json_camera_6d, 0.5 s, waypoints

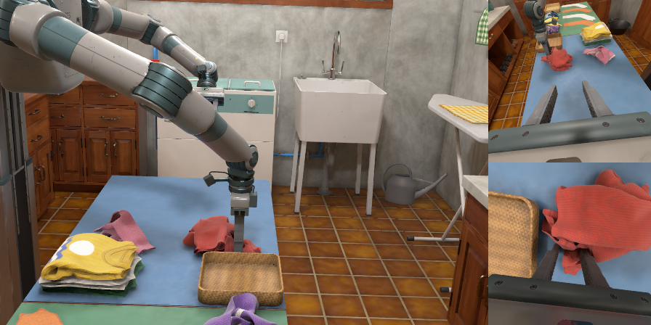R -16 230 1533, -4 95 30, 0 -30 95, 45. L -138 -122 1892, -2 79 -62, -100 -3 -1, 56. Base. Camera 1476, 3 -95 -30
{"right": {"position": [-0.016, 0.230, 1.533], "rotation": [-0.999, -0.035, -0.007, 0.004, -0.301, 0.954], "gripper": 0.045}, "left": {"position": [-0.138, -0.122, 1.892], "rotation": [0.031, -0.615, -0.788, -0.999, -0.035, -0.012], "gripper": 0.056}, "base": [0.000, 0.000, 0.000]}

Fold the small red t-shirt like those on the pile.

{"right": {"position": [-0.016, 0.233, 1.535], "rotation": [-1.000, -0.029, -0.007, 0.001, -0.295, 0.955], "gripper": 0.025}, "left": {"position": [-0.138, -0.122, 1.892], "rotation": [0.031, -0.615, -0.788, -0.999, -0.035, -0.012], "gripper": 0.056}, "base": [0.000, 0.000, 0.000]}
